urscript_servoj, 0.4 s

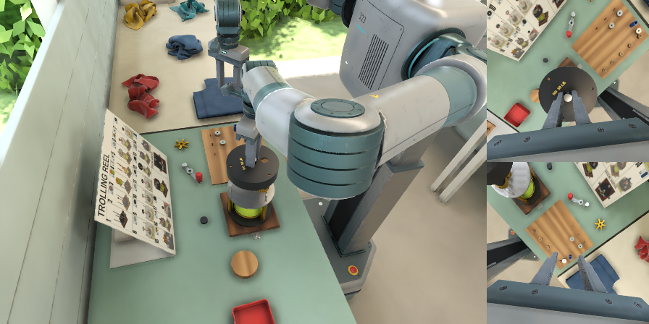R joints 91 51 -96 132 -94 85 38, 452 -228 265, 0 0 -100, 69 -73 0, 52. L joints 102 29 -111 128 89 -72 59, 451 100 260, 0 0 -100, -62 -78 0, 21. Torso joints 865. Base. Camera 626 639 874, -18 -65 -74, -97 23 3
servoj([1.5875, 0.8961, -1.6841, 2.3089, -1.6331, 1.4904, 0.6588]) # right
rq_move(152) # right
servoj([1.7882, 0.5091, -1.9360, 2.2356, 1.5611, -1.2520, 1.0234]) # left
rq_move(214) # left
set_torso([0.865])
set_base([0.000, 0.000, 0.0000])

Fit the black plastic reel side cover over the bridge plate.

servoj([1.7417, 0.5031, -1.9621, 2.2257, 1.4989, -1.2358, 1.0361]) # left
rq_move(255) # left
set_base([0.000, 0.000, 0.0005])
